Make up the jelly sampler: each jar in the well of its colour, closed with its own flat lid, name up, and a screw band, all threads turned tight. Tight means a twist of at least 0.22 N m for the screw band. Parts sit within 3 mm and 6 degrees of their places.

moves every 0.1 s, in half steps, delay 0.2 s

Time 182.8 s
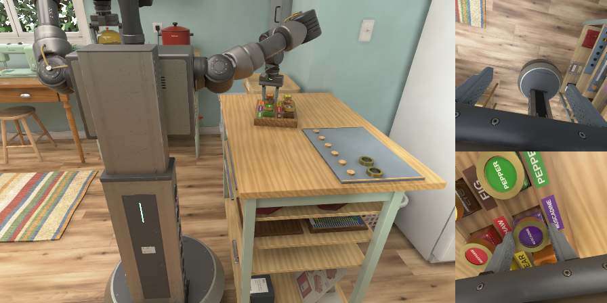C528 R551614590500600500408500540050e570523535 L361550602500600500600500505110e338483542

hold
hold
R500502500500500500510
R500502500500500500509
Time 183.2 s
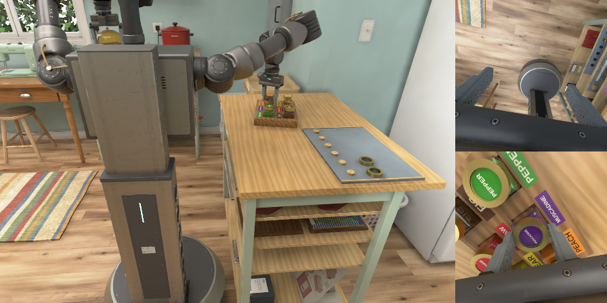C528 R551614590500600500416500554050e570524535 L361550602500600500600500505110e338483542

hold
hold
R500500500500478500500
R500500500500438500500
R500498500500406500500e498496501
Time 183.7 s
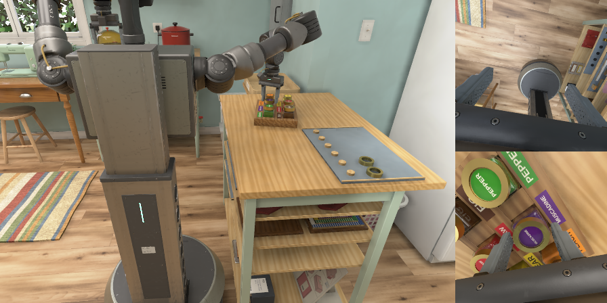C528 R551614590500600500416500554059e570524535 L361550602500600500600500505110e338483542

R500498500500392500500
R500498500500388500500
R500500500500390500500
R498500501500390500500
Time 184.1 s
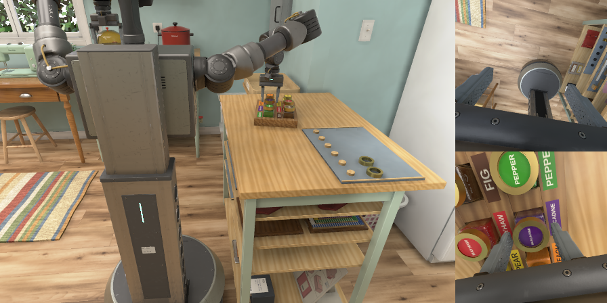C528 R551614590500600500400500504059e569523535 L361550602500600500600500506110e338483542

R499500498500390500500
R500498500500388500500
R500498500500388500500e497492499
R500500500500390500500
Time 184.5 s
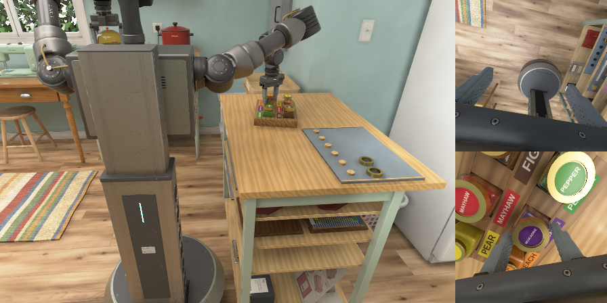C528 R551614590500600500424500435059e568520536 L361550602500600500600500505110e338483542

R499500498500390500500
R500498500500390500500
R500498500500390500500
R500498500500412500479
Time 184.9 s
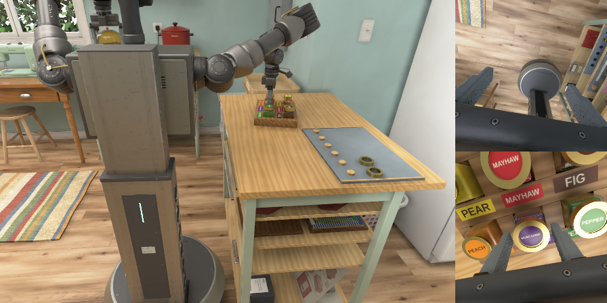C528 R551614590500600500489500401059e567518536 L361550602500600500600500506110e338483542

R500500500500452500500
R500500500
R500500500500498500500
R500500500500522500500
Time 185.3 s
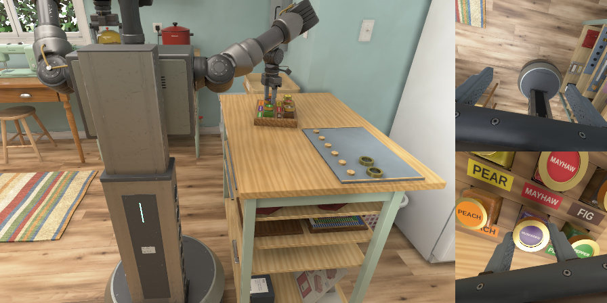C528 R551614590500600500545500411049e565515536 L361550602500600500600500505110e338483542

R500500500500562500500
R500500500500594500500
R500502500500606500500
R500502500500608500500
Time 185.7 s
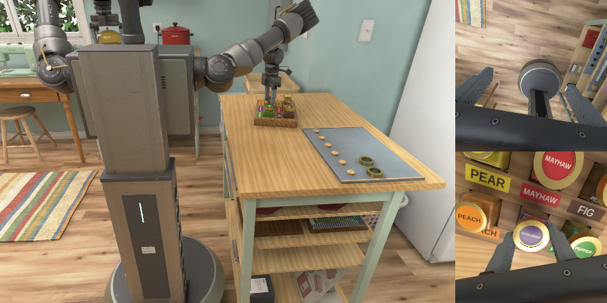C528 R551614590500600500531500405049e566516536 L361550602500600500600500505110e338483542

R500502500500610500500
R500502500500608500500
R500502500500608500500
R500502500500608500500e512520496
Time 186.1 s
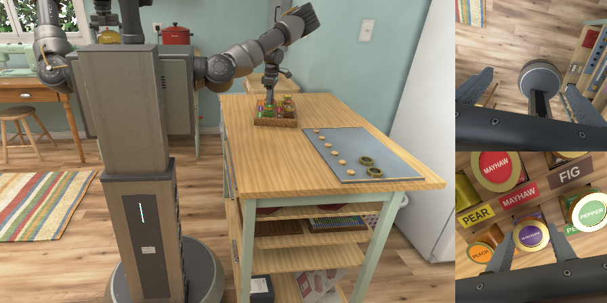C528 R551614590500600500460500408049e567518536 L361550602500600500600500505110e338483542

R500502500500608500500
R500502500500608500500
R500502500500608500500
R500502500500604500500
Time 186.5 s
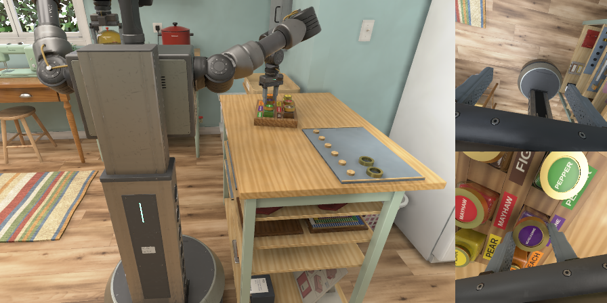C528 R551614590500600500409500459049e569522536 L361550602500600500600500506110e338483542

R500502500500592500500
R500502500500576500500
R499500498500558500500
R499500498500540500500
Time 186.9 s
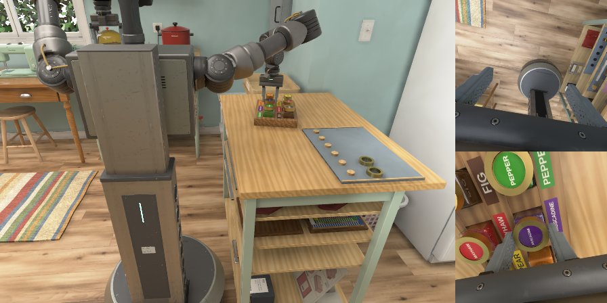C528 R551614590500600500403500526050e570523535 L361550602500600500600500505110e338483542

R500500500500520500500
hold
hold
R500500500500516500500
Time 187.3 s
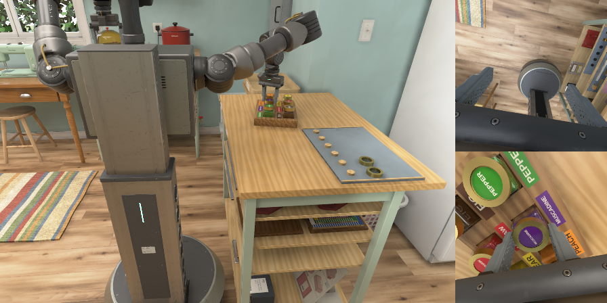C528 R551614590500600500415500552050e570524535 L361550602500600500600500505110e338483542

R500500500500528500500
R500500500500524500500
hold
hold
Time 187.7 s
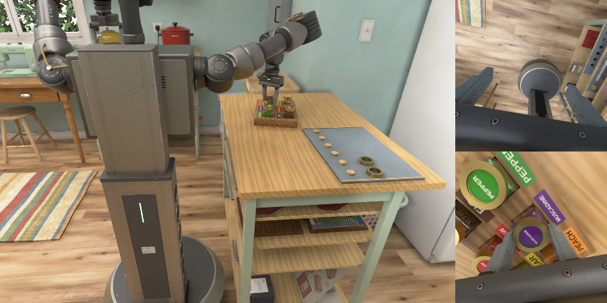C528 R551614590500600500420500560050e570524535 L361550602500600500600500505110e338483542

hold
R500500500500502500514
hold
hold
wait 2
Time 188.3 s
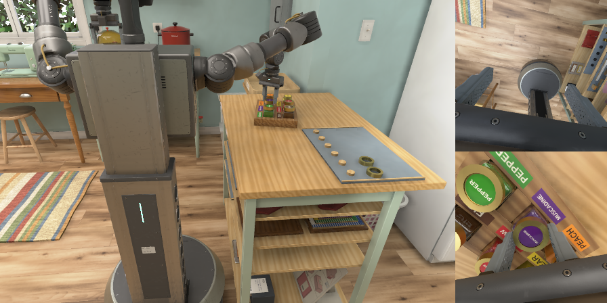C528 R551614590500600500422500563054e570524535 L361550602500600500600500505110e338483542

hold
R499480498
R499446498e493466486
R513432478500492500500e497452463
R538448441500478500500e515460430
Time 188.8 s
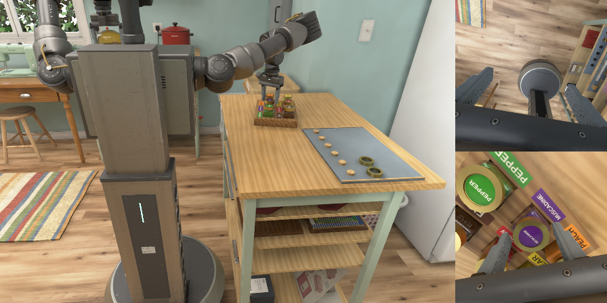C528 R551613590500600500422500563063e570524535 L361550602500600500600500505110e338483542

R559476408500466500500e528474403
R567496396500462500500e530482394
R568506395500460500500e521478394
R567508393499460498500e515484395
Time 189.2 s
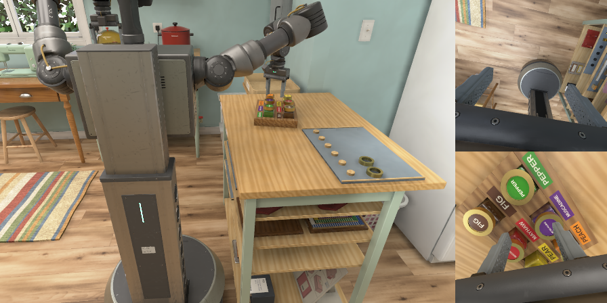C528 R557603580500600500415500553063e572517523 L361551602500600500600500505110e338483542

R566508394499460498500e513494395
R564508395499460498500e509498397
R568510395497460499500e499490404
R569514392497460499500e490482411
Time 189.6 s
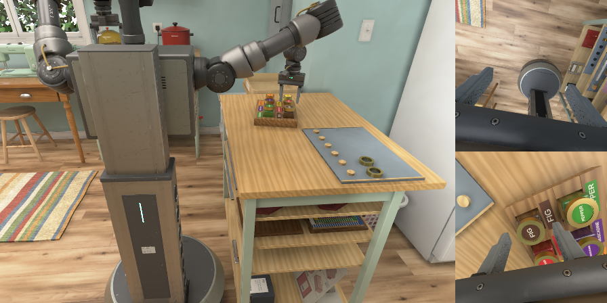C528 R570605560500600501404500529063e576514502 L361551602500600500600500505110e338483542

R568512395499460498500
R567512396499460498500
R565512396499460498500
R565514396498460501500
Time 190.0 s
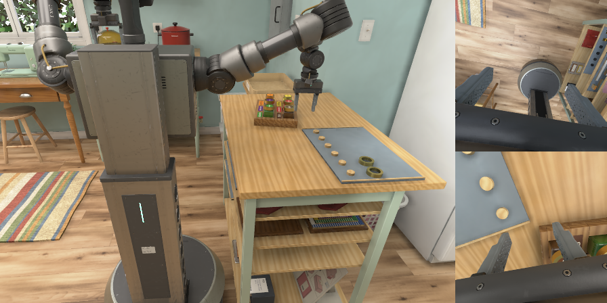C528 R583607539500600500400500502063e575512483 L361550602500600500600500505110e338483542

R567516396500460500500
R567516397499460498500
R565516396499460498500
R567518396499460498500
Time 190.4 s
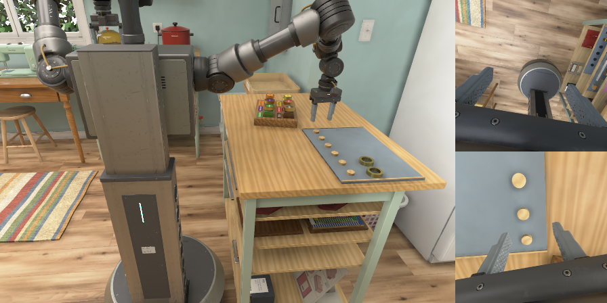C528 R596610519499600500403499475063e571509471 L361550602500600500600500506110e338483542

R567520396500460500500
R566522398500460500500
R566522398499460498500
R564524399499460498500
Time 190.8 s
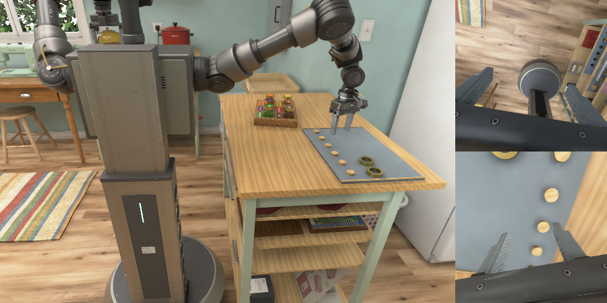C528 R609614498500600500414500450063e569509464 L361550602500600500600500505110e338483542

R557528412499464498500
R544530431499470498500
R528524457499480498500
R513512480
